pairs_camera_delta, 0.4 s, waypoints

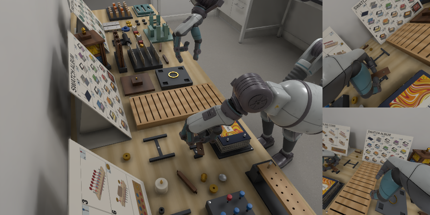R 110 -208 935, 12 94 31, -96 19 -20, 27, tips 21 25 153, 22 91 155, 9 54 93. L 123 120 755, 0 75 66, 99 -7 8, 6, tips 24 -38 133, 27 -73 135, 9 -55 81. Base. Camera 650, -1 -74 -67

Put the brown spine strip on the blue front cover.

R: position x=+0 y=+0 z=+0 grip=+1 thumb thumb_x=+0 thumb_y=+0 thumb_z=+0 index index_x=+0 index_y=-1 index_z=+0 middle middle_x=+0 middle_y=+0 middle_z=+0 | L: position x=+8 y=-29 z=-25 rotation rx=+0.2 ry=+13.1 rz=+11.6 grip=-6 thumb thumb_x=+1 thumb_y=-4 thumb_z=-2 index index_x=+0 index_y=+2 index_z=-1 middle middle_x=+0 middle_y=+1 middle_z=+0 | base forward=+0 left=+0 turn_left=+0.0
